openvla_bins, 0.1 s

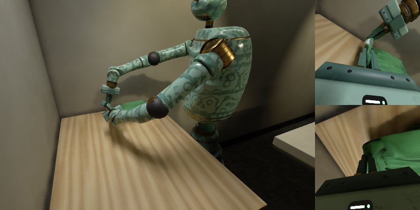R -336 -9 1144, -25 94 23, 86 11 49, 6. L -295 30 1052, -42 -17 89, 82 -49 29, 9. Base. Camera 560, 0 -92 -40

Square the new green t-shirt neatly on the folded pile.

128 127 128 128 128 128 10 128 127 127 128 128 128 11 128 128 128
